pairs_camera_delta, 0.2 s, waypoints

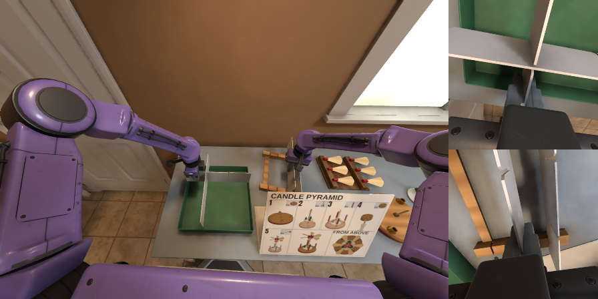R 331 95 743, 0 64 77, 97 18 -15, 6. L -131 128 704, 0 64 77, -3 77 -64, 6. Base. Camera 744, 0 -64 -77

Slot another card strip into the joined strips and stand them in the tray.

R: position x=+0 y=-3 z=-4 rotation rx=-0.2 ry=+0.0 rz=+0.0 grip=-6 | L: position x=+2 y=-87 z=-24 rotation rx=-0.3 ry=+0.1 rz=+0.1 grip=-6 | base forward=+0 left=+0 turn_left=+0.0
